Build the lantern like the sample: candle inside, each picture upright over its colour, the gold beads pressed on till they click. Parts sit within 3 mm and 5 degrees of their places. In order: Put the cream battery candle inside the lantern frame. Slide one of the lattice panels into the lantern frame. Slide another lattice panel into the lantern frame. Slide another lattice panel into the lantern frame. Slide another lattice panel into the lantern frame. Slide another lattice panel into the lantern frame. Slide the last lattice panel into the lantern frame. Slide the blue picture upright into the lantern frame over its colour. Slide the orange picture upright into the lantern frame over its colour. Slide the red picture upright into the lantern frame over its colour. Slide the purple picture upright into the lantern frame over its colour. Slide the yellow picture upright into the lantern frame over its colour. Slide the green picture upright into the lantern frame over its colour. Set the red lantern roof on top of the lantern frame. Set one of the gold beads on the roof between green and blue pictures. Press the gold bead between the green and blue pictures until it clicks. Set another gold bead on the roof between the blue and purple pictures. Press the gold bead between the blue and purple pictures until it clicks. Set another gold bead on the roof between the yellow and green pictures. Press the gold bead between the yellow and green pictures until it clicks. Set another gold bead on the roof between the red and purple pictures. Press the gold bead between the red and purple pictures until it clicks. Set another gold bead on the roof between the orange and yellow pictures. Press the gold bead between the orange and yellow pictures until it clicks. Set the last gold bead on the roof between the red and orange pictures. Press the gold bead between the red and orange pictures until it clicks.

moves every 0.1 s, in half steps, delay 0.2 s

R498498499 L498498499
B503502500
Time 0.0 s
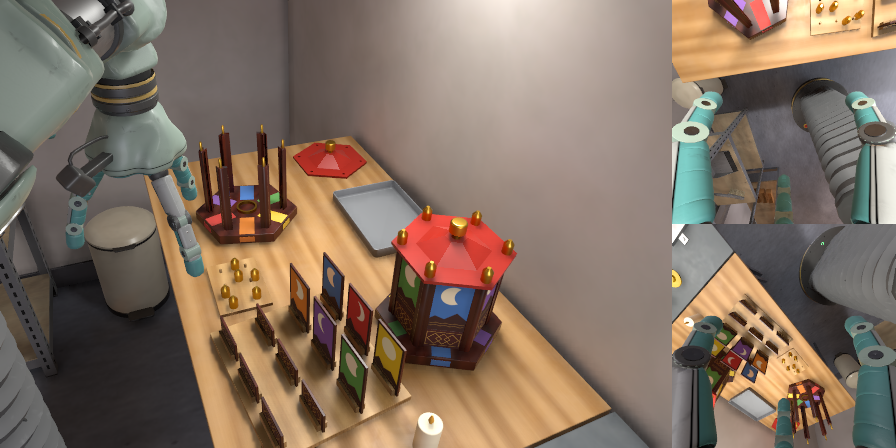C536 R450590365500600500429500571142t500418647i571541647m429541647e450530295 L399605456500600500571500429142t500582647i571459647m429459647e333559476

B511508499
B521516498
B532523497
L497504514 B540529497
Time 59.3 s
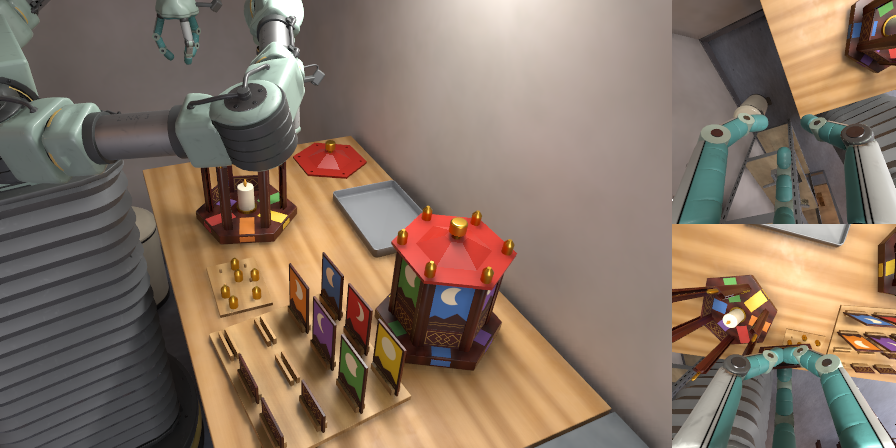C536 R473615473498600498508498400000t500493646i506502645m491506646e475572410 L410608559500600500555500417043t500530647i525485647m475485647e346561586

R479498635502496501500t500520487i477488482m526485480e479500635
R483512600e481512604
R488524562
R494530530t500514492i483492488m519488487
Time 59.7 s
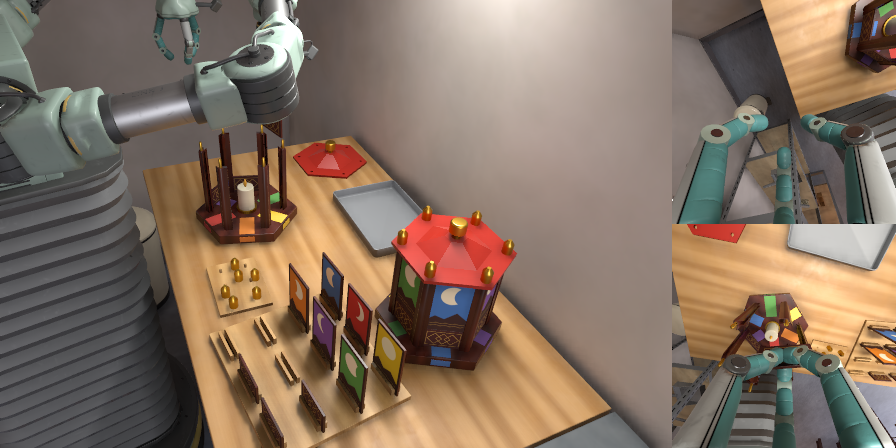C536 R469614499496600497510497401000t500493646i506501645m492506646e472571433 L410608560500600500555500417043t500530647i525485647m475485647e346560586

R499528508i483493489m518488488
R500520500
hold
Rm519488487
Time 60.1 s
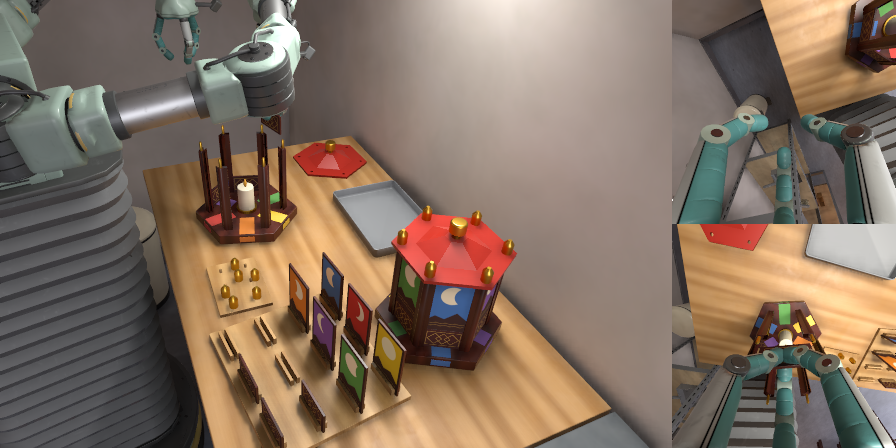C536 R468619505497600497510498401000t500493646i506502645m491506646e472574437 L410608560500600500555500417043t500530647i525485647m475485647e346560586

hold
hold
hold
R499498496
R500498494
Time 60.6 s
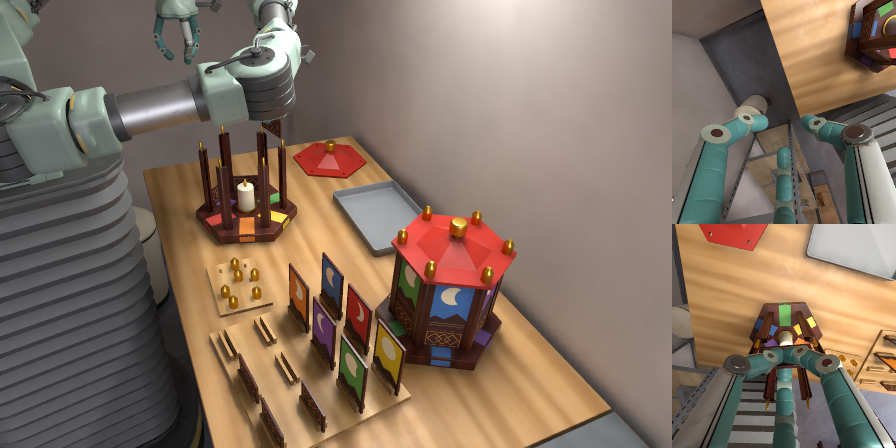C536 R468620505497600498510498401000t500493646i506502645m491506646e472575437 L410608560500600500555500417043t500530647i525485647m475485647e346560586

R499498491
hold
hold
R499498497
hold
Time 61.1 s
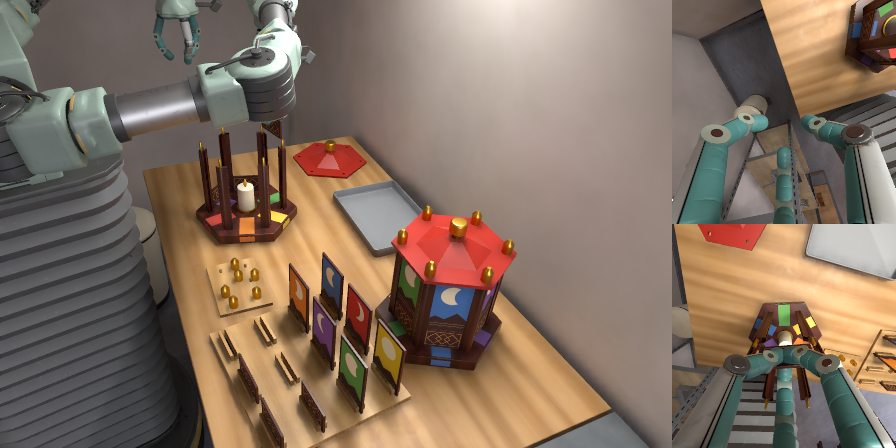C536 R468620504497600498510498401000t500493646i506502645m491506646e472575436 L410608560500600500555500417043t500530647i525485647m475485647e346560586

hold
R497506501498504499500
R499514504497508497500
R499522504
R499524502499506497500
R499524497
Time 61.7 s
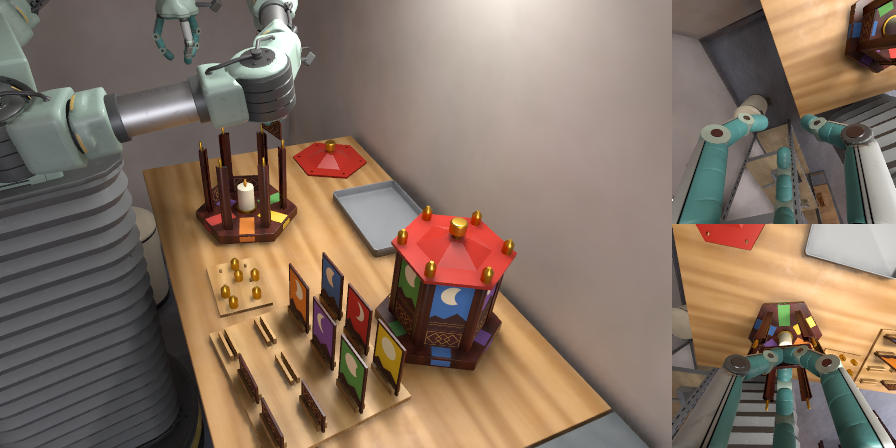C536 R468622505498600497507497400000t500493646i506502645m491506646e472576437 L410608560500600500555500417043t500530647i525485647m475485647e346560586

R497522497
R498516495
hold
hold
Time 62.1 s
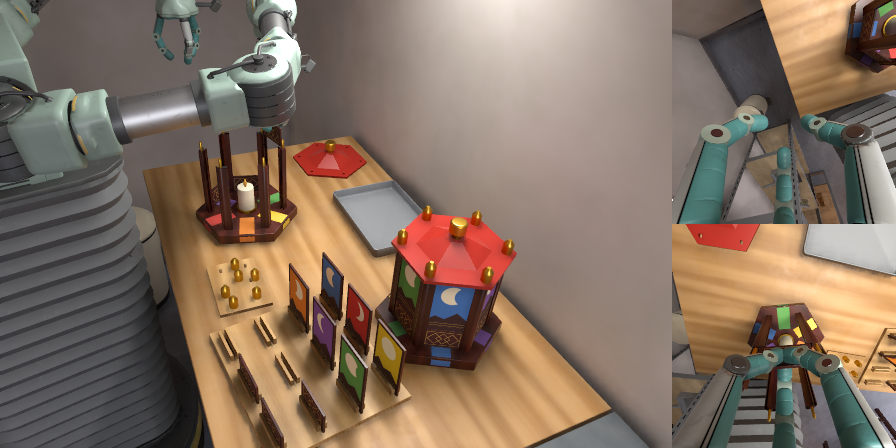C536 R468626505498600496506496400000t500493646i506502645m491506646e472578437 L410608560500600500555500417043t500530647i525485647m475485647e346560586

hold
hold
R499510497t500511494i486494492m516490490
R499522497t500510495i488495493m514491492
R501538498498500506500t500508495i490496494m512492492
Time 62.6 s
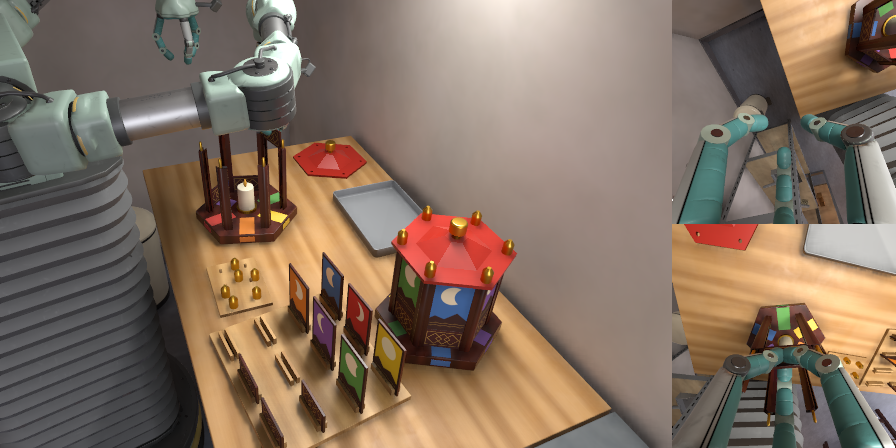C536 R468626505498600496506497400000t500493646i506502645m491506646e472579437 L410608560500600500555500417043t500530647i525485647m475485647e346560586

R501546498494500511500t500508496i491497495m511493493
R504554501487500519500t500507496i492497495m510493494
R503560503480500527500i492498496
R505564504475500533500t500507497i493498496m509494495
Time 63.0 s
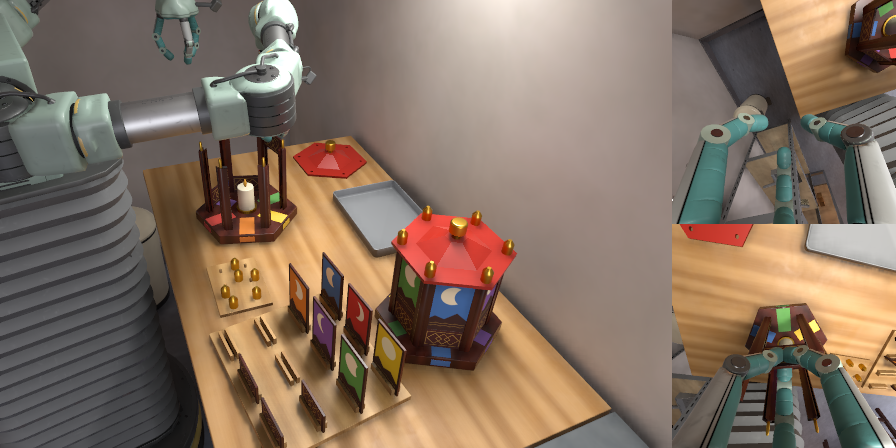C536 R468633505494600494506495400001t500492646i506502645m491506647e472583438 L410608560500600500555500417043t500530647i525485647m475485647e346560586

R506568502474500535500t500506497
R506562502478500532500
R504558501482500527500
R502558501488500517500i493498497
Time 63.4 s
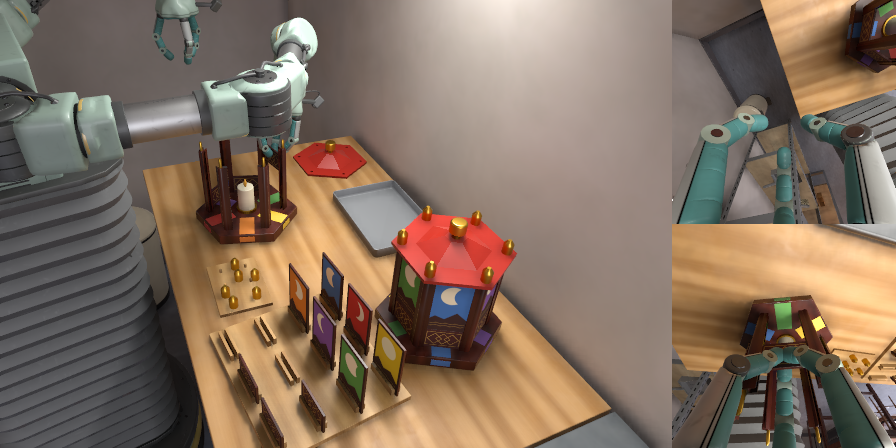C536 R469645505474594479509481402002t500492646i507502645m490507647e469588448 L410608560500600500555500417043t500530647i525485647m475485647e346560586

R501566498492500510500
R499570497
R499568497
R499554497i493499497
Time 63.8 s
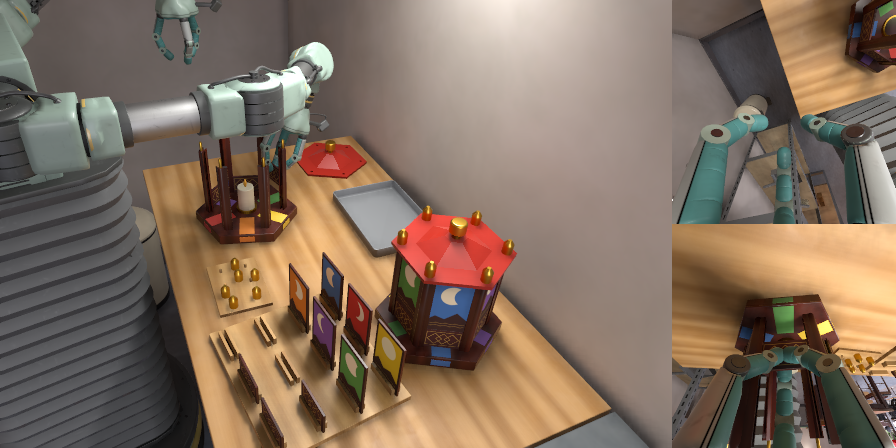C536 R469654506467591474510476403003t500493646i507502645m489507648e466593454 L410608560500600500555500417043t500530647i525485647m475485647e346560586

R499538497t500504498i495499498m508494495e490536509
R499520496t500501499i498500499m503498498
Rt500499500i501500500m499500500
Rt500498500i502501500m498501500
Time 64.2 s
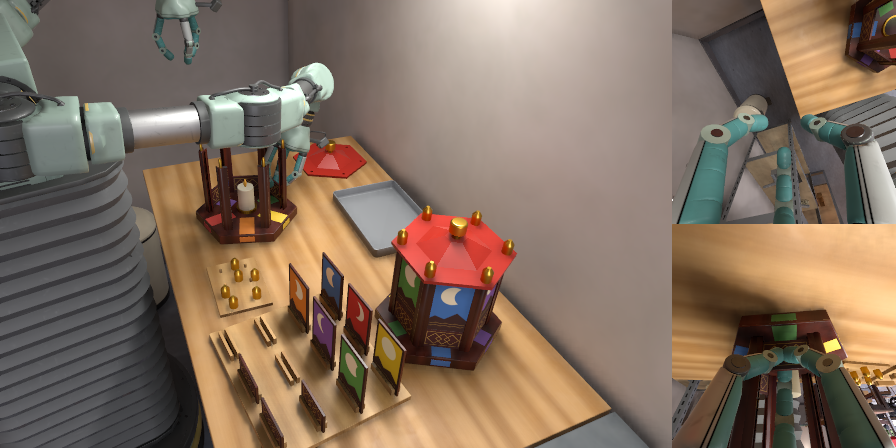C536 R469663506467591474511476404004t500492646i507502645m489508648e465599455 L410608560500600500555500417043t500530647i525485647m475485647e346560586

Rt500497500i503502500m497501500
Rt500496500i504502500m497502500
Rt500494500i505503500m497501499
Ri504504501m499500499
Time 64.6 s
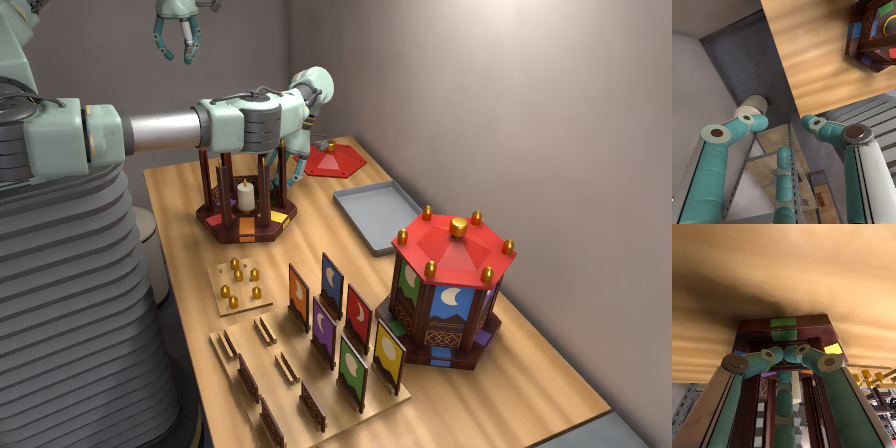C536 R469663506467591474511476404009t500490646i509503645m486509648e465600455 L410608560500600500555500417043t500530647i525485647m475485647e346560586

hold
Rt500498500m501499499
hold
hold
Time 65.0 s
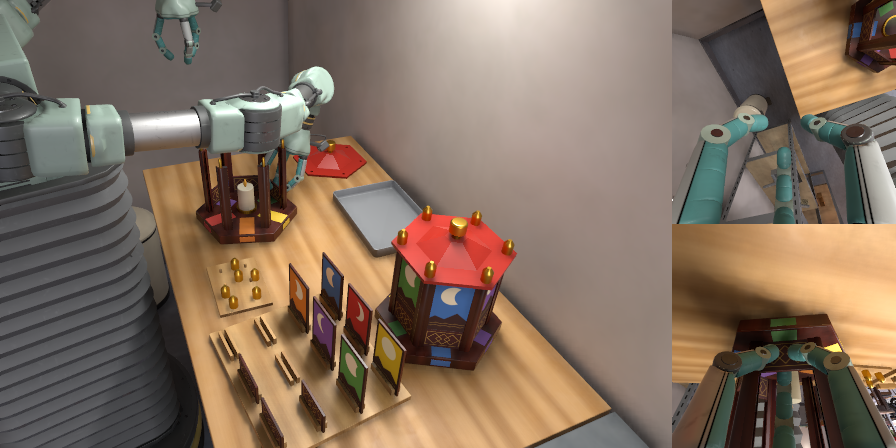C536 R469663505467591474510476404017t500484646i513507646m485509647e465600455 L410608560500600500555500417043t500530647i525485647m475485647e346560586

R499486497
R499470497i501501500
R497440497
R497418497
R497410497504500495500
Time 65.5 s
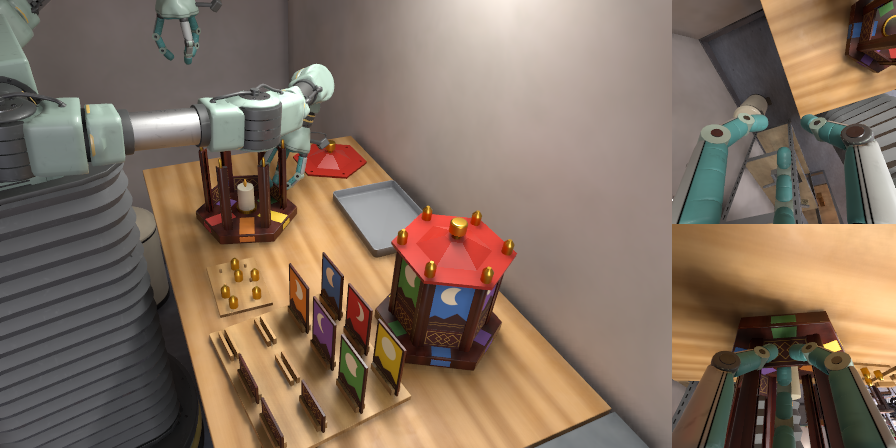C536 R469660506467591474511476404017t500483646i514508646m485509647e465597454 L410608560500600500555500417043t500530647i525485647m475485647e346560586

R498412495508500490500
R496416494516500478500
R494414494526500469500
R494410494533500461500
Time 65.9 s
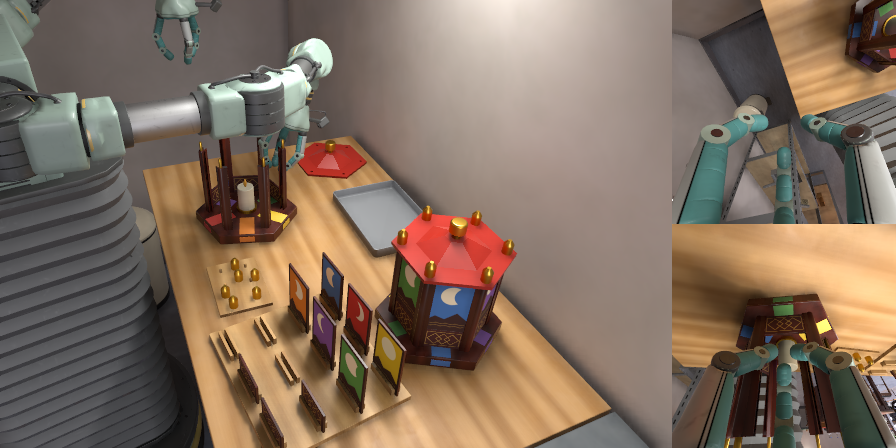C536 R469644506474594479509480402018t500483646i514508646m485509647e468588450 L410608560500600500555500417043t500530647i525485647m475485647e346560586

R494408494535500457500
R494414494530502464500
R495422492522500474500e509468465
R496432475512500485500e507472464
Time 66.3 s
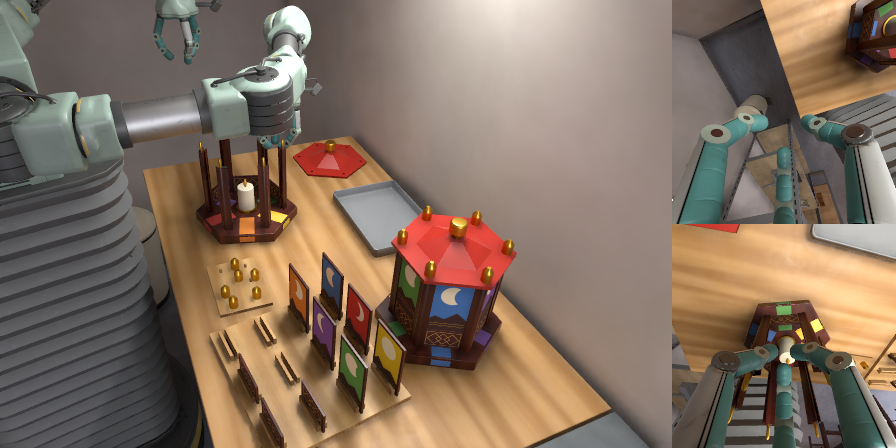C536 R469630505495600497506497400018t500483646i514508646m485509647e472582438 L410607559500600500555500417043t500530647i525485647m475485647e346560586

R499440451
R501458409501502498500
R502474373
R501490345500502500500
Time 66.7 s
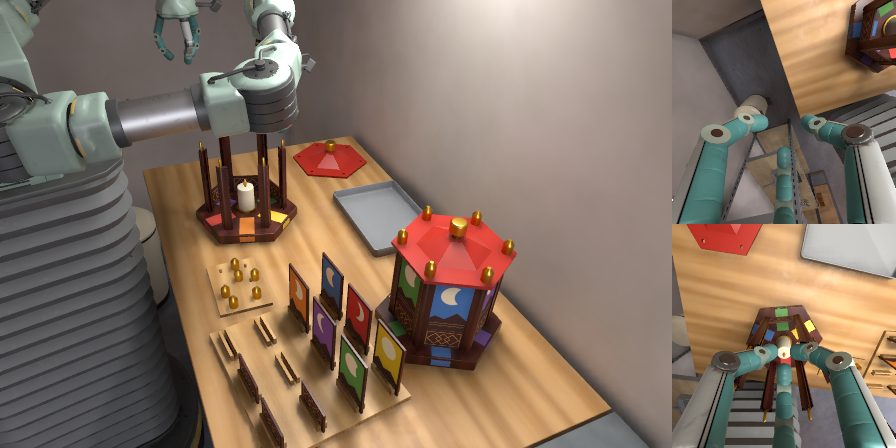C536 R469622497500600500506500400018t500483646i514508646m485509647e474577430 L410608560500600500555500417043t500530647i525485647m475485647e346561586

R501498332500502500500
R500504330
R498510329499504502500e485520337
R499520334e474532337
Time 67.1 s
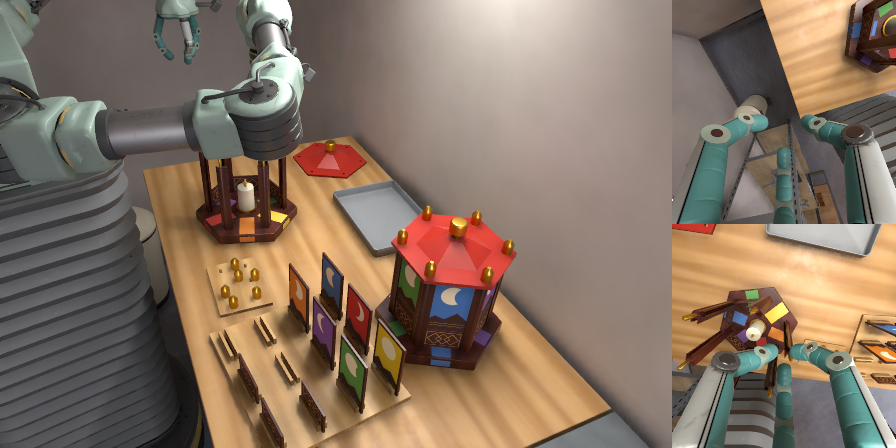C536 R470621470501600501505501400018t500483646i514508646m485509647e475578405 L410607559500600500555500417043t500530647i525485647m475485647e346561586

R499532334e461536339
R500540336e446532338
R500544336500502500500
R497544337
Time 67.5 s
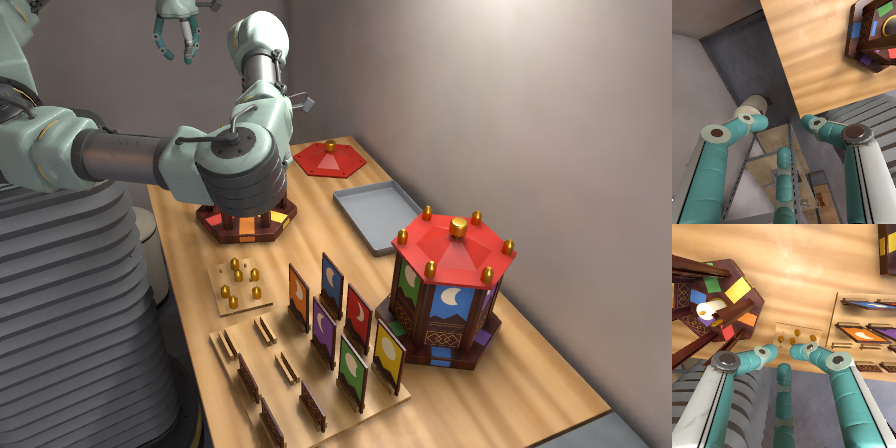C536 R470627443500600501503501400018t500483646i514508646m485509647e470583378 L410608559500600500555500417043t500530647i525485647m475485647e346561586

R497544337500504500500
R497544337
R499546338
R499546338498502499500
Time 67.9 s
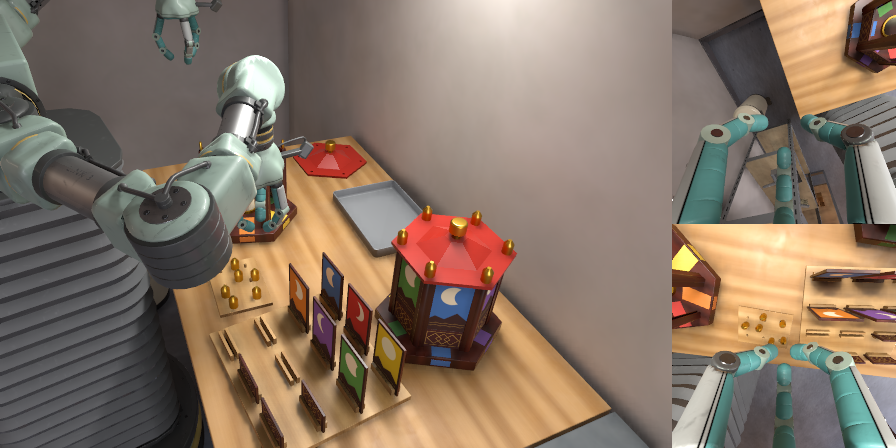C536 R470634420500600501502501400018t500483646i514508646m485509647e454587352 L410607559500600500555500417043t500530647i525485647m475485647e346561586

R499544340498502499500
R498544342
R499544351498502499500
R498546378e411500451
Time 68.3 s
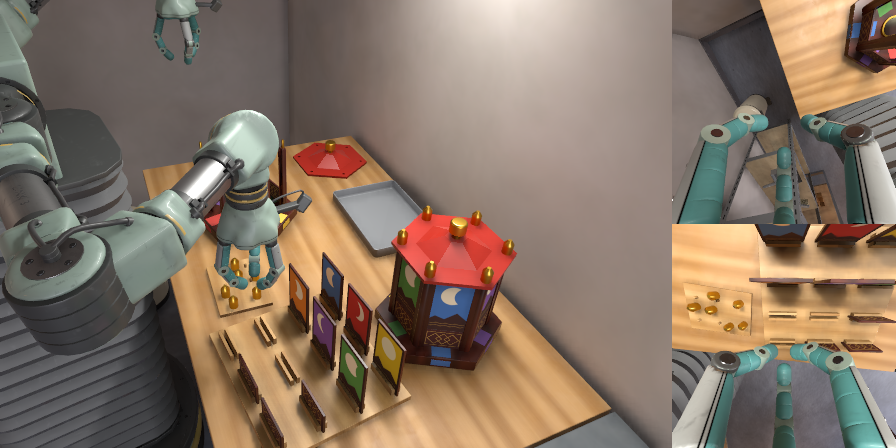C536 R471642391500600501501501400018t500483646i514508646m485509647e433588334 L410607559500600500555500417043t500530647i525485647m475485647e346561586

R499546410498502499500e439504469
R497544450
R498538476
R498528493
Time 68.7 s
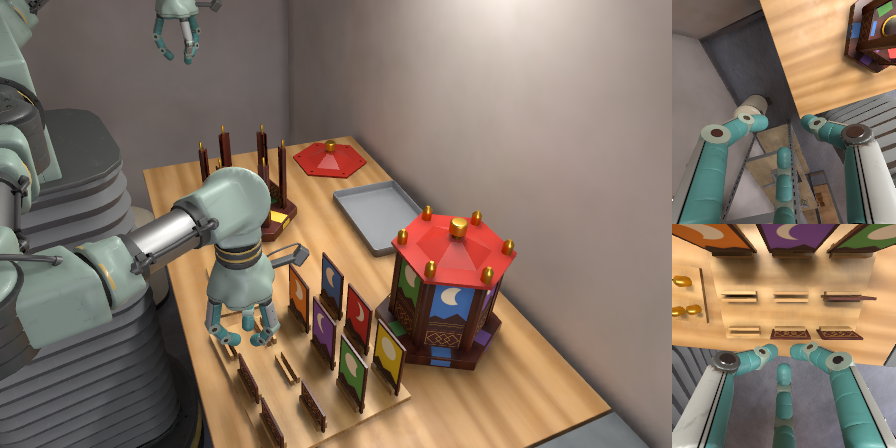C536 R471649377500600501500501400018t500483646i514508646m485509647e421588327 L410607559500600500555500417043t500530647i525485647m475485647e346561586

R498516499
hold
hold
hold
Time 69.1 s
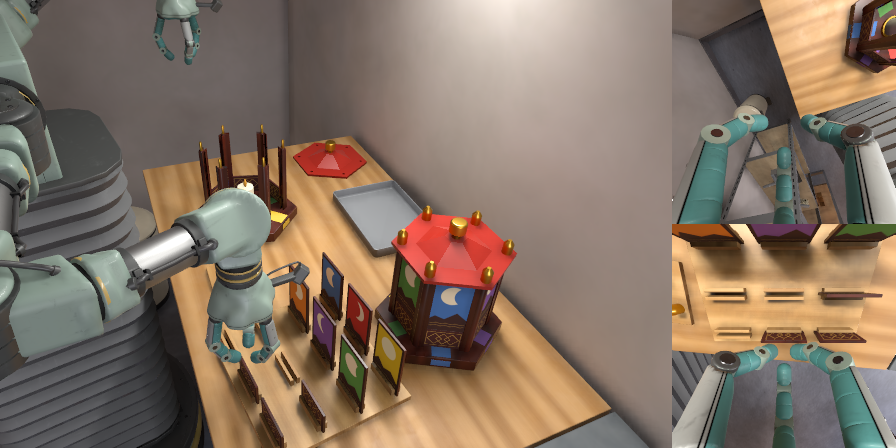C536 R471654376500600500500500400018t500483646i514508646m485509647e420588327 L410608559500600500555500417043t500530647i525485647m475485647e346561586

hold
hold
R497496503
R496496505
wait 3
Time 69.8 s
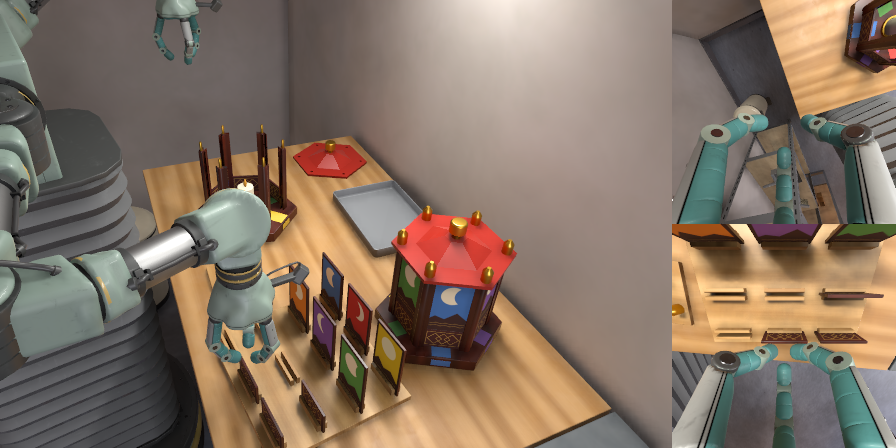C536 R471653376500600500500500400018t500483646i514508646m485509647e420588327 L410607559500600500555500417043t500530647i525485647m475485647e346561586

R497504501
R497514501
R496532501
R496544499
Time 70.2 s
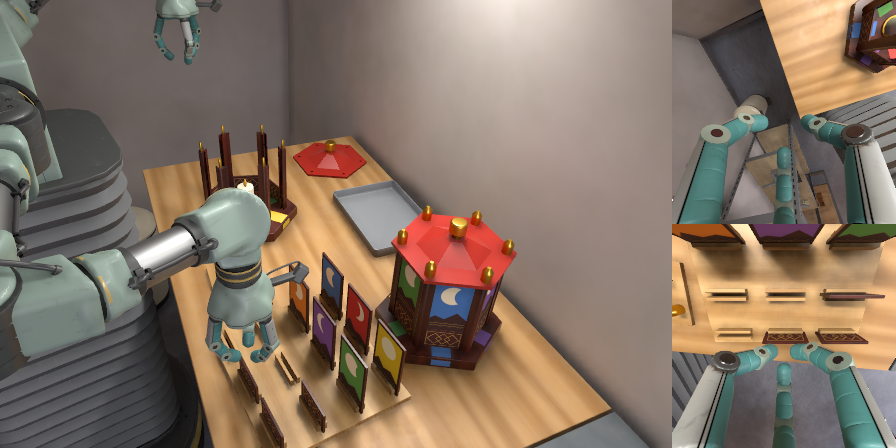C536 R471655376500600500500500400018t500483646i514508646m485509647e420588327 L410607559500600500555500417043t500530647i525485647m475485647e346561586

R496550499
R498548499t500504500i497498500m503498500
R497540501i496498500m504497500
R497530501t500504500
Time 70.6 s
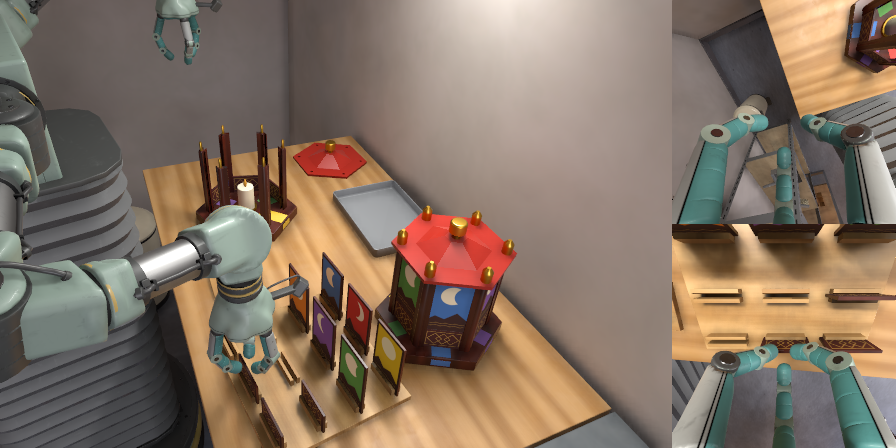C536 R471662376500600500500500400017t500484646i514508646m486508647e421589328 L410607559500600500555500417043t500530647i525485647m475485647e346561586

R497516501t500504500i496498500m504497500
Rt500504500i496498500m505498500
Rt500504500i496498500m503499500
Rt500505500i496497500m500500499
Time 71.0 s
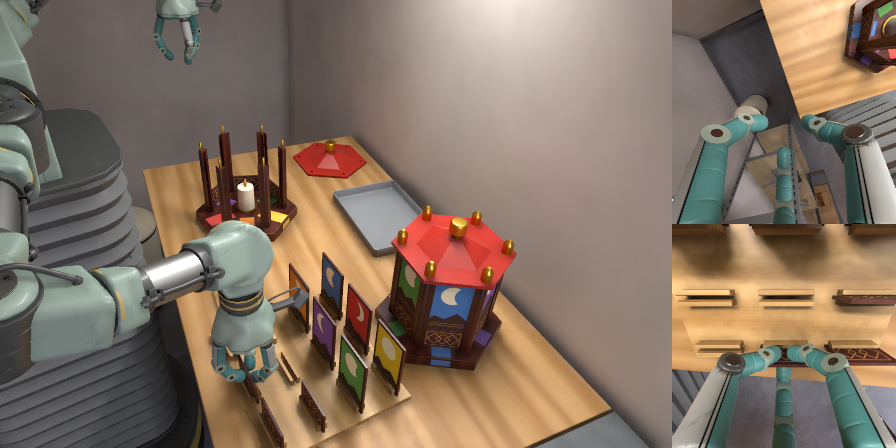C536 R471666376500600500500500400008t500489647i510506647m489506647e422589328 L410607559500600500555500417043t500530647i525485647m475485647e346561586

Rt500505500i495497500
Rt500506500i494497500
R496492499t500508495i490495494m512493494
R496480499t500515490i481490486m522488487
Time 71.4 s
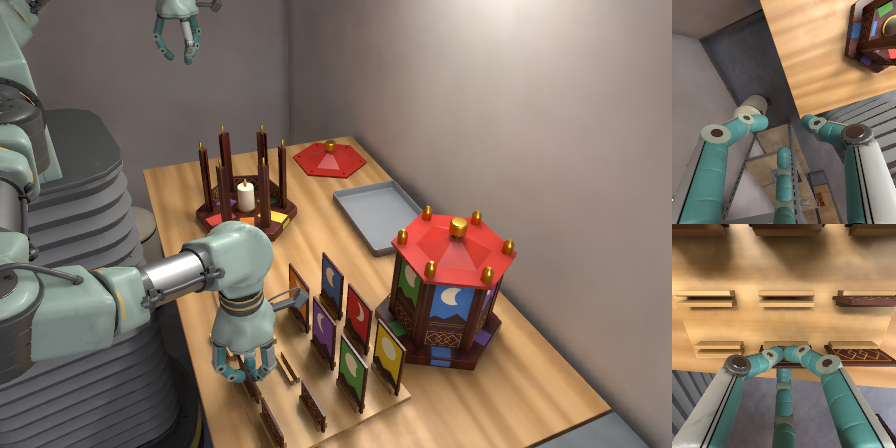C536 R471666377500600500500500400004t500492648i507503648m488507647e423589328 L410608559500600500555500417043t500530647i525485647m475485647e346561586

R497460503t500521485i474486477m529484479
R498434512t500520486i476487479e501500498
R500418536t500514491i482491486m521488486e520502509
R504412572500498500500t500513492i483491487m519488487e551506525
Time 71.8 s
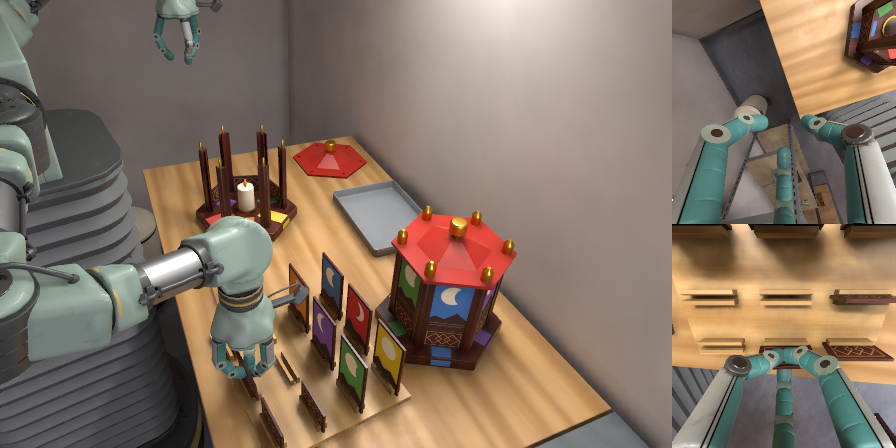C536 R471662377500600500500500400000t500493646i506502646m491506646e422588328 L410607559500600500555500417043t500530647i525485647m475485647e346561586

R505416608t500514491i482491486m520487486
R505422634499496502500t500513492i483491488m519488487
R499424644497496501500
R493426648497496501500
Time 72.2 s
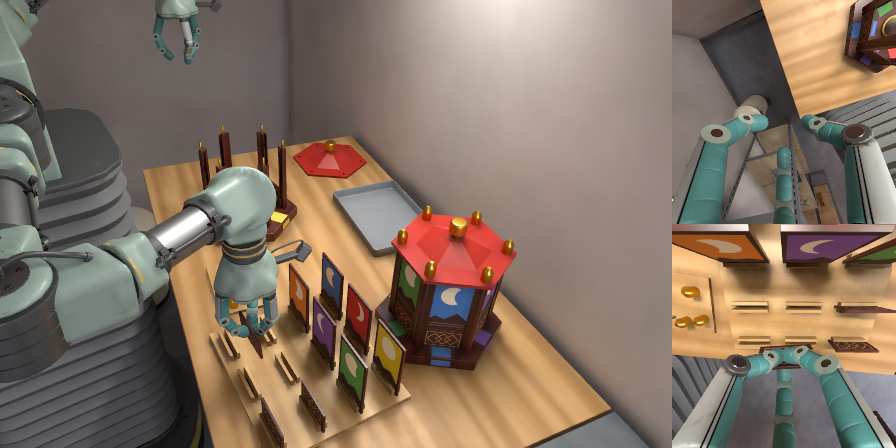C536 R472647394500600500501500400000t500493646i506502646m491506646e432589333 L410608559500600500555500417043t500530647i525485647m475485647e346561586

R484428650
R478428649499496502500
R469428648
R464426646499496502500
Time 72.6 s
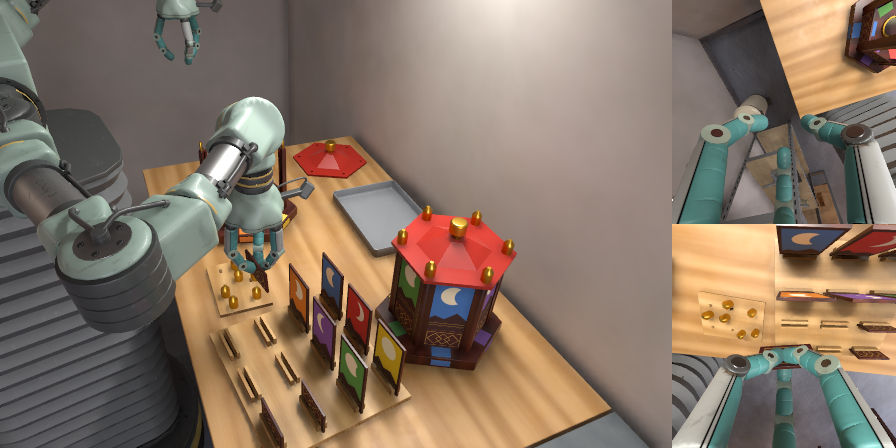C536 R471637415499600499503499400000t500493646i506502646m491506646e452587349 L410608559500600500555500417043t500530647i525485647m475485647e346561586

R456426644500496500500
R449426641499496502500
R441430638499496502500
R435432638499496502500
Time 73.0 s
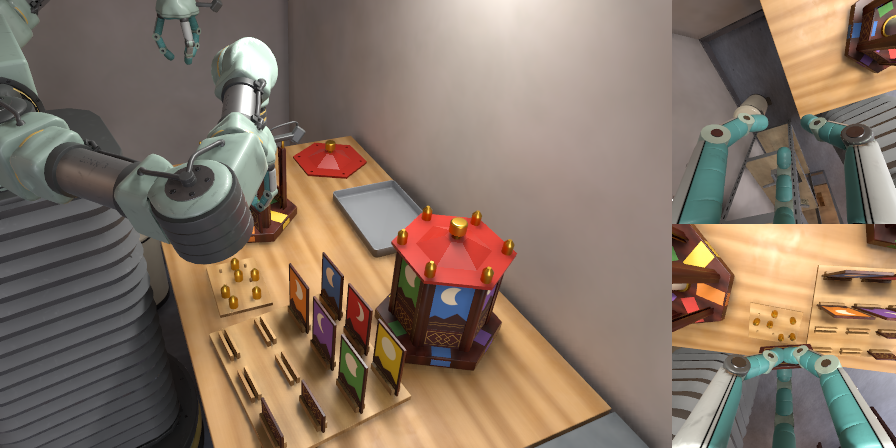C536 R463624442499600498505498400000t500493646i506502646m491506646e467582372 L410608559500600500555500417043t500530647i525485647m475485647e346561586

R427442637
R419454636500496500500
R414470631
R414482620499496502500
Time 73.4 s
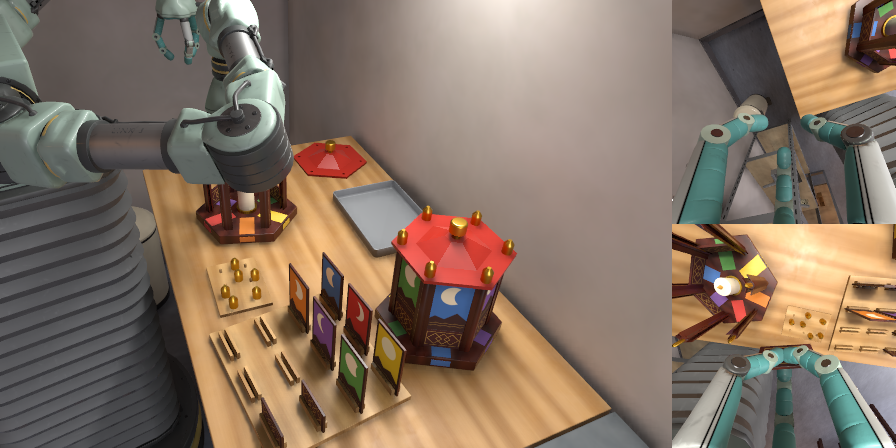C536 R452615464498600497507498400000t500493646i506502646m491506646e474576399 L410608559500600500555500417043t500530647i525485647m475485647e346560586

R424496598
R443514569
R464526540
R483530517
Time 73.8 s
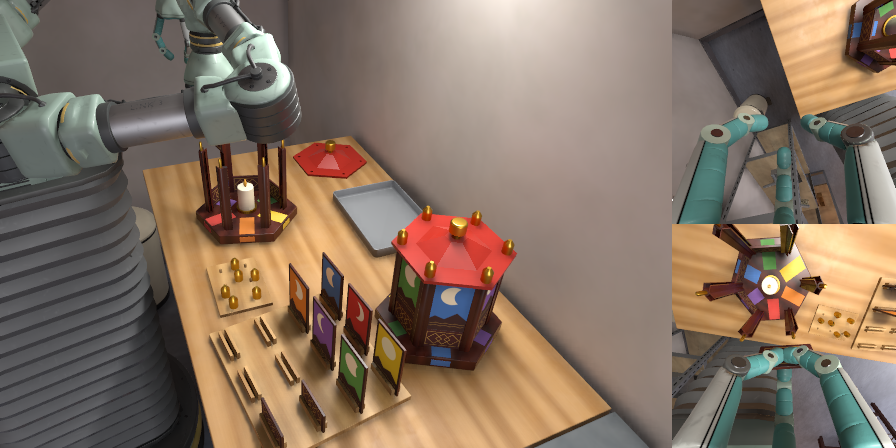C536 R440615480498600496509497400000t500493646i506502646m491506646e475574422 L410608560500600500555500417043t500530647i525485647m475485647e346560586

R494526504
R499518497
hold
hold
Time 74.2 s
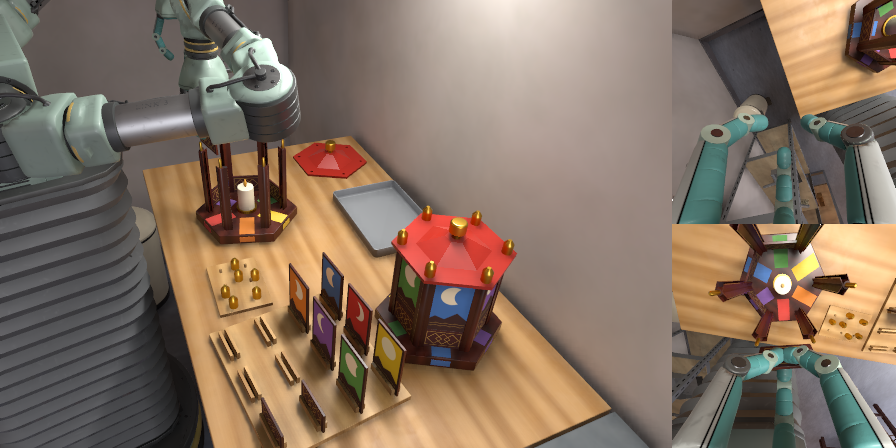C536 R439619482497600497509497400000t500493646i506502646m491506646e475578425 L410608559500600500555500417043t500530647i525485647m475485647e346560586

R499500497
hold
hold
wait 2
R499498496
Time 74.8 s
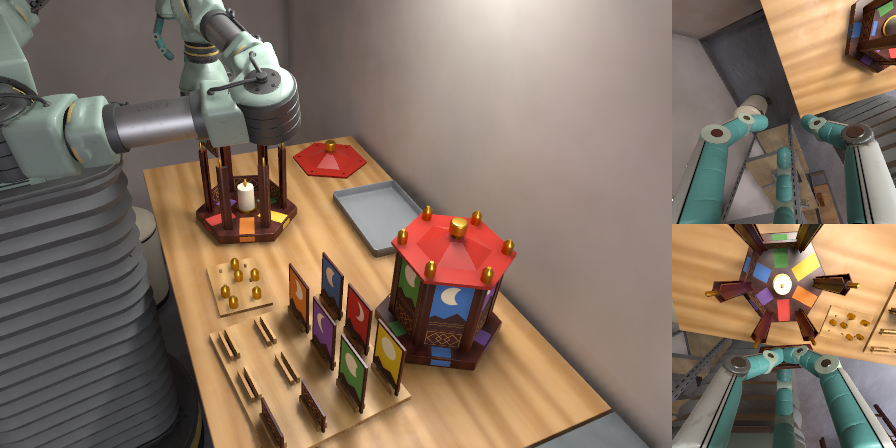C536 R439620482497600497509497400000t500493646i506502646m491506646e475578425 L410608560500600500555500417043t500530647i525485647m475485647e346561586

hold
hold
R499498496
hold
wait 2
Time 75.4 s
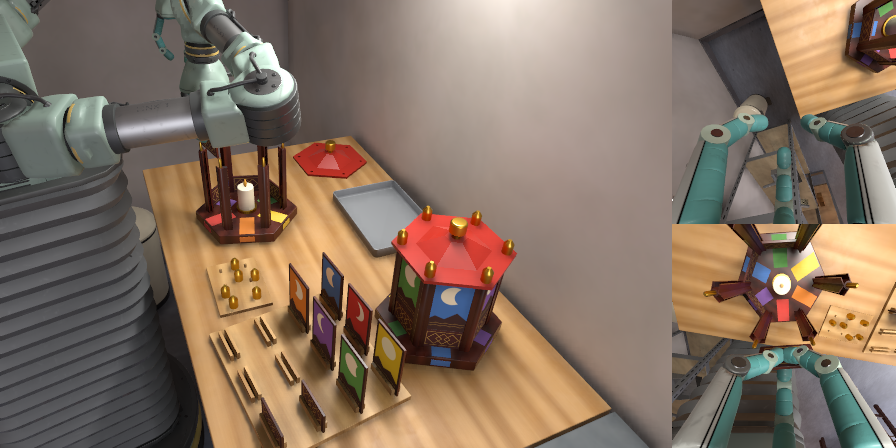C536 R439620481497600497509497400000t500493646i506502646m491506646e475578424 L410608560500600500555500417043t500530647i525485647m475485647e346561586

R496506501
R494514504498500499500
R494524504
R495528502
R498528499
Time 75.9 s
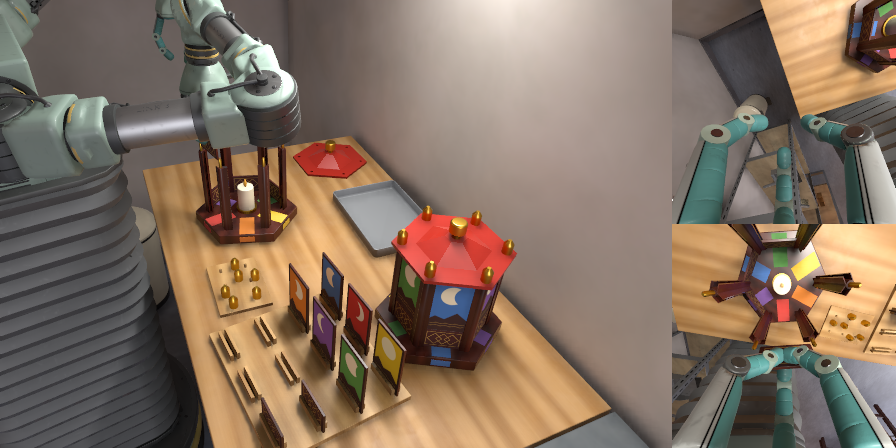C536 R439623482497600496509496400000t500493646i506502646m491506646e475579425 L410608560500600500555500417043t500530647i525485647m475485647e346561586

R499524497
hold
hold
hold
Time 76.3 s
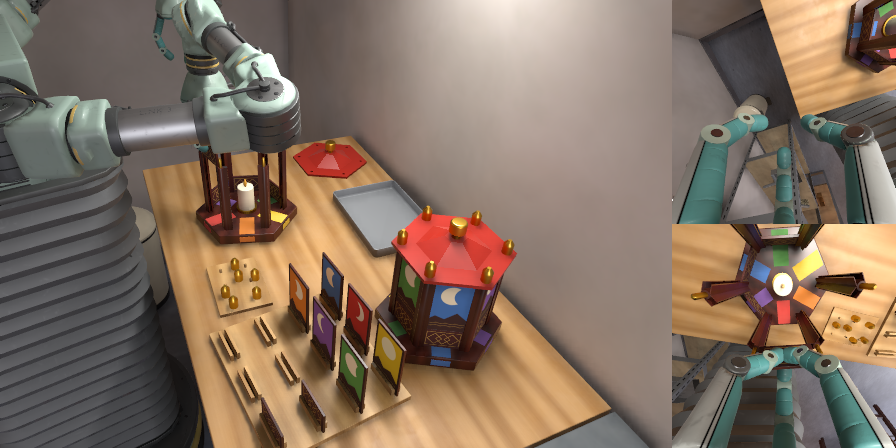C536 R439627482497600496509496400000t500493646i506502646m491506646e475582425 L410608560500600500555500417043t500530647i525485647m475485647e346561586

hold
R497512497t500512493i484493489m518489489
R497524497t500510494i487494491m515491491
R499540497496500505500t500509495i489495493m514492492
R500548500492500510500t500508496i490496494m512492493
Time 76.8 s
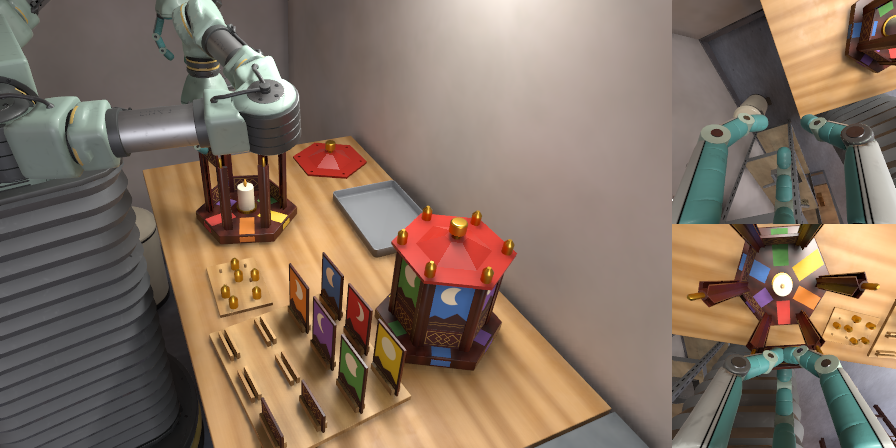C536 R439628482498600496509496400000t500493646i506502646m491506646e475584425 L410608560500600500555500417043t500530647i525485647m475485647e346560586

R502556501487500519500i491497495m511493494
R502562501482500527500i490496494m512493493
R504568501477500534500t500507497i492497496m510494495
R504568501474500537500t500507496i491497495m511493494
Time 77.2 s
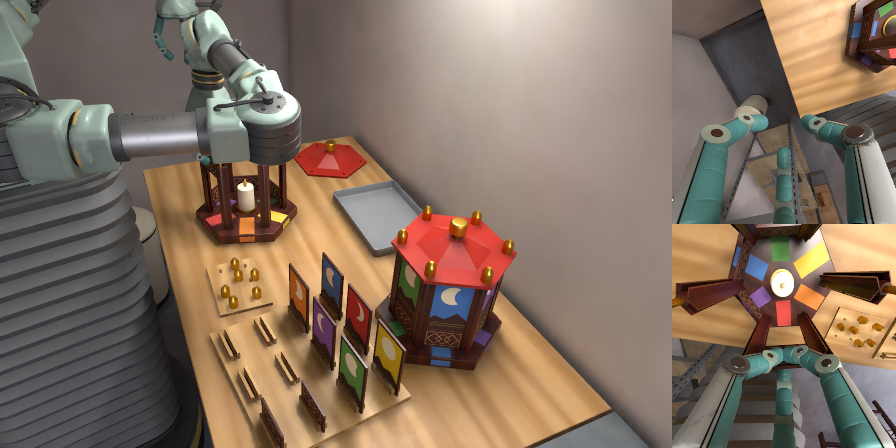C536 R439636482491599491509492401001t500492646i507502646m491506647e475590426 L410608560500600500555500417043t500530647i525485647m475485647e346561586

R504564501475500533500i491497495m510493494
R504558501480500527500m512493493
R500562500487500519500t500508496i489497494m513492492
R498568499
